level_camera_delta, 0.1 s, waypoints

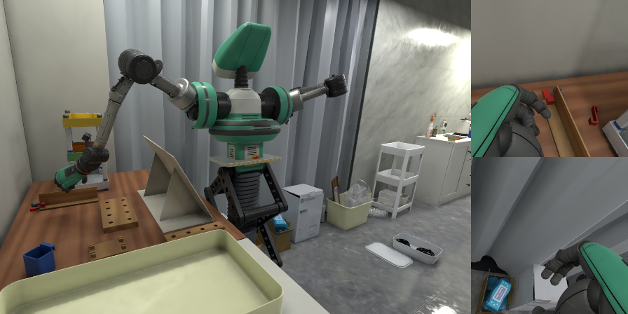R 338 183 1699, 0 100 1, -12 -1 99, 36, tips 15 21 124, 24 73 126, 6 73 126, -10 40 66, -21 39 60. L -612 372 933, -26 71 65, 87 -12 47, 38, tips 15 -10 124, 15 -83 125, 6 -44 74, -10 -41 66, -21 -39 60. Base. Camera 479, 1 25 97, 100 -4 0

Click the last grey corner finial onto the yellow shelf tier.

R499499500499500500499t500500500i501500500r500500500l500500500 L437530484500500500499t500500500i500500500m500500500r500500500l500500500 B500500500
